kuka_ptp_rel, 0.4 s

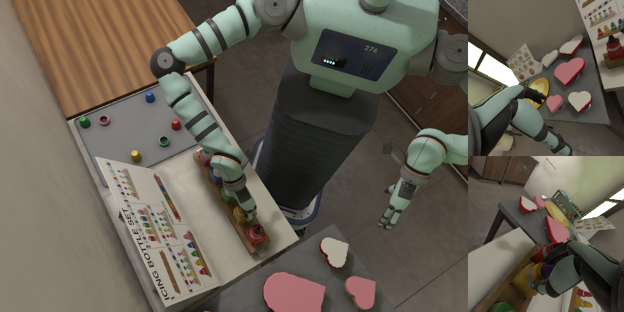R joints 58 58 -79 104 70 -39 30, 453 -142 109, -2 0 -100, 65 76 -1, 29, tips 13 18 104, 17 60 105, 3 61 105. L joints 71 78 -80 143 67 -87 117, 375 210 244, 0 0 -100, -100 0 0, 81, tips 13 10 103, 18 -89 104, 3 -90 105. Torso joints 344. Base. Camera 800 -135 1137, -44 -8 -90, -31 95 7

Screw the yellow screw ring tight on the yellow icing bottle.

R: PTP_REL {A1 -10.94, A2 -10.30, A3 12.67, A4 6.11, A5 -17.02, A6 -44.26, A7 63.60}
R: GRIP(15.0)
L: PTP_REL {A1 0.00, A2 0.01, A3 0.01, A4 -0.05, A5 0.00, A6 0.06, A7 -0.07}
